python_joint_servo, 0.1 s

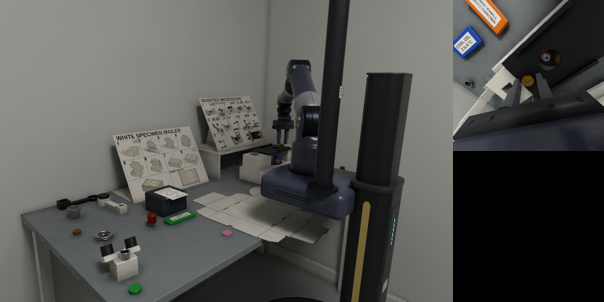R joints 48 66 45 0 70 155, 477 -465 934, 0 0 -100, 40 92 0, 33. Torso joints 571. Base. Camera -442 996 1265, 66 -72 -22, -74 -68 2
arm.servo_j([0.840, 1.144, 0.784, 0.002, 1.213, 2.713])
arm.gripper.move(0.033)
torso.move(0.571)
base.move(0.000, 0.000, 0.000)

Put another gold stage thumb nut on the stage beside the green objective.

arm.servo_j([0.802, 1.067, 0.876, -0.006, 1.200, 2.666])
arm.gripper.move(0.035)
